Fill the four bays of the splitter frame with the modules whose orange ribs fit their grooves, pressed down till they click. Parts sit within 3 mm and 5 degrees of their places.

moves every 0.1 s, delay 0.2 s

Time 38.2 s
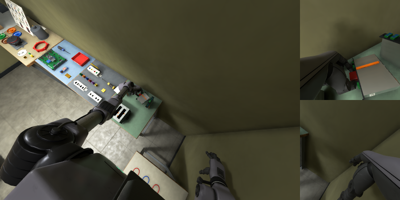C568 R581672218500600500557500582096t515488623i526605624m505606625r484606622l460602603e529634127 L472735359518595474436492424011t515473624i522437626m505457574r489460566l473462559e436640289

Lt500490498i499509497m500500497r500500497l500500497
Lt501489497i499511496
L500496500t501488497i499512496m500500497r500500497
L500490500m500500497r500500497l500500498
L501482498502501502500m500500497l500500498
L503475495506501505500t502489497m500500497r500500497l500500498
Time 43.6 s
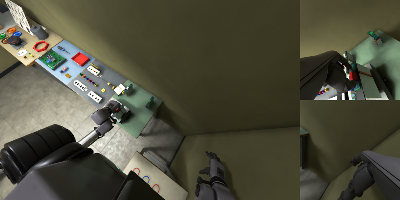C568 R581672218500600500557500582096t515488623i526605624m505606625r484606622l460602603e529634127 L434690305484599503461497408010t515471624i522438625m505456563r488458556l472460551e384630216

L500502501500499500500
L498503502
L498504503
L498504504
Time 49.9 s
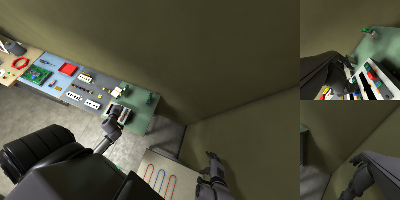C569 R580675212500600500558500581096t515488623i526605624m505606625r484606622l460602603e532637123 L437702299470593522460508409021t515479624i523429625m505457574r489460566l473462559e406638197

B454555420
B454557419
B453559417
B453557419
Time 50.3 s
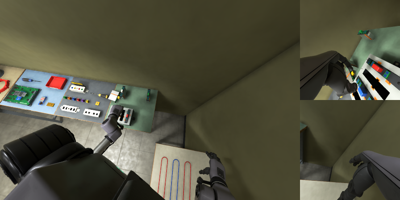C569 R578670213500600500560500580096t515488623i526605624m505606625r484606622l460602603e529631126 L436696303470593522458508410021t515479624i523429625m505457574r489460566l473462559e404633201

B454556419
B456554422
B456554423
B459550429
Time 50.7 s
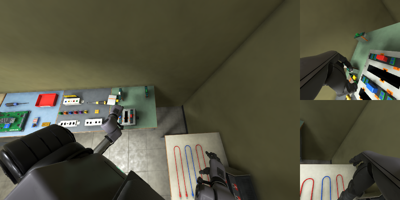C569 R577671213500600500560500580096t515488623i526605624m505606625r484606622l460602603e528632126 L435697303470593522458508410021t515479624i523429625m505457574r489460566l473462559e403634202

B463545436
B466540441
B469535448
B473530456
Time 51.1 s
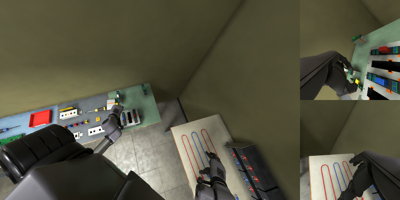C569 R581673212500600500559500581096t515488623i526605624m505606625r484606622l460602603e532635123 L438700301470593522459508409021t515479624i523429625m505457574r489460566l473462559e406636199

B478525464
B484519472
B489513481
B495506491
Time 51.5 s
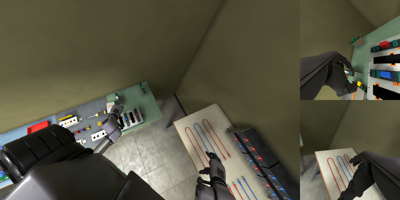C569 R582671209500600500558500581096t515488623i526605624m505606625r484606622l460602603e531632119 L438697297470593522460508409021t515479624i523429625m505457574r489460566l473462559e406633195

hold
hold
hold
hold
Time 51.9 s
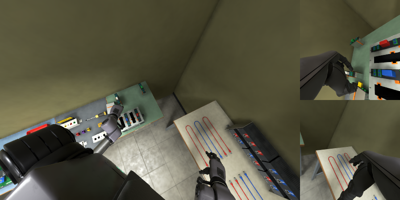C568 R584673217500600500557500582096t515488623i526605624m505606625r484606622l460602603e532634126 L440699303470593521461508408021t515479624i523429625m505457574r489460566l473462559e407635202

hold
L507500513498496497500
L515500528496491493500
L523498543494484487500
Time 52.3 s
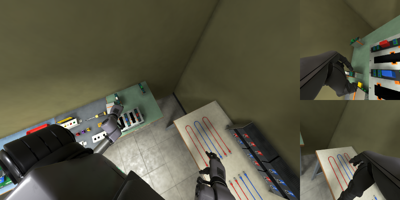C568 R584673217500600500557500582096t515488623i526605624m505606625r484606622l460602603e532635126 L439699303470593521461508408021t515479624i523429625m505457574r489460566l473462559e407635202

L526499549493478482500
L526499551493475478500
L524500548494474476500
L523500544497473476500
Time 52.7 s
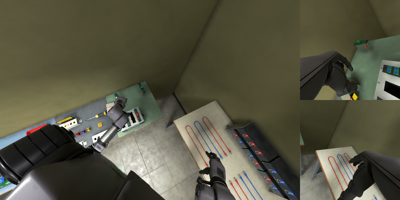C568 R584673217500600500557500582096t515488623i526605624m505606625r484606622l460602603e532635126 L450699320487599507487505401021t515479624i523429625m505457574r489460566l473462559e413645218

L523501543499473476500
L524502544502473475500
L523502544504473476500
L525504544506475478500
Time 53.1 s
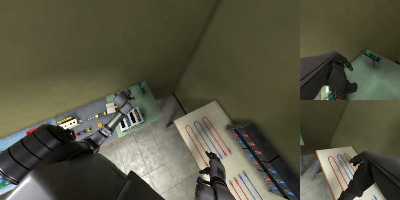C568 R584673217500600500557500582096t515488623i526605624m505606625r484606622l460602603e532635126 L461700339520598504526498403021t515479624i523429625m505457574r489460566l473462559e419651238

L526505544507477481500
L522505536506483486500
L516505524504490492500
L508504512502495497500
